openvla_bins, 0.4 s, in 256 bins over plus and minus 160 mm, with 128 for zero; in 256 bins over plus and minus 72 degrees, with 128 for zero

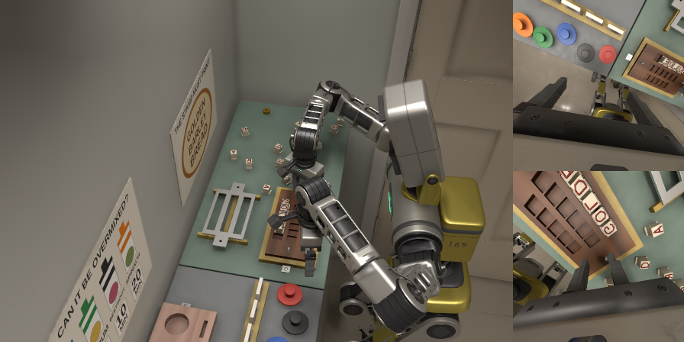R 139 58 1775, 1 70 71, -80 -42 43, 35. L 125 192 1406, 2 70 71, 4 -71 70, 110. Base. Camera 1382, -2 -70 -71

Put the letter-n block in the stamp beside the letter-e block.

163 97 175 129 147 146 81 128 128 128 128 128 128 255 128 128 128
